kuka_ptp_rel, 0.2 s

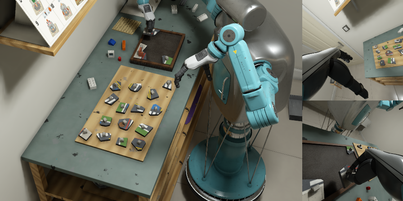R joints 116 85 -117 81 -51 90 73, 371 -486 113, 0 1 -100, -16 99 1, 5, tips 15 32 124, 15 61 125, 6 44 72. L joints 135 61 -63 107 98 -115 48, 387 310 475, 0 0 -100, -100 0 0, 96, tips 15 12 123, 21 -106 124, 4 -106 125. Torso joints 271. Base. Camera 781 1353 1509, -16 -68 -72, -98 21 2

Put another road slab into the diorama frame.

R: PTP_REL {A1 -1.95, A2 1.46, A3 -0.45, A4 -3.37, A5 0.70, A6 -1.90, A7 -0.91}
R: GRIP(2.9)
